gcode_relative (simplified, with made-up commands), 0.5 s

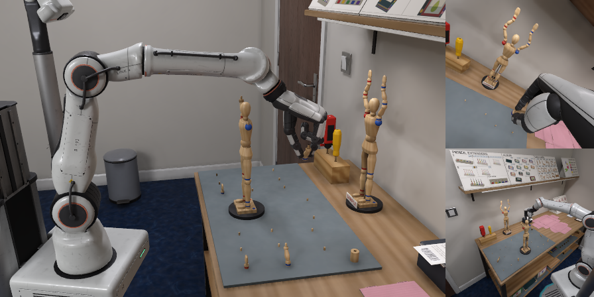R 666 208 263, 6 2 -100, 98 17 6, 0, tips 22 53 176, 23 80 178, 10 64 91, -14 60 81, -31 59 73. Camera 626 -925 697, -16 92 -35, 99 16 -3

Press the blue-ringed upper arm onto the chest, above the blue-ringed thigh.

G91 G1 X-70.7 Y24.1 Z81.0 A-1.8 B0.3 C1.1 S0.1
M100 (middle) 0.0 0.4 -1.4
